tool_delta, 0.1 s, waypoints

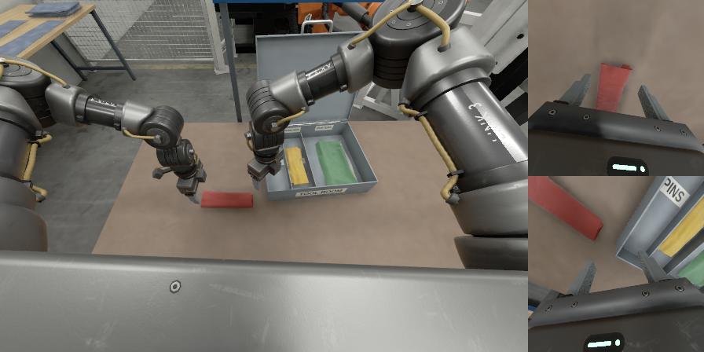R 6 520 315, 0 100 0, 65 0 76, 76. L -235 585 307, 0 100 0, 3 0 100, 84. Base. Head 2 58. Camera 1493, 0 85 53, 100 0 0

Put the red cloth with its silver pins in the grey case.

R522474510500500473508 L500500509500500499504 B500500500 E501500
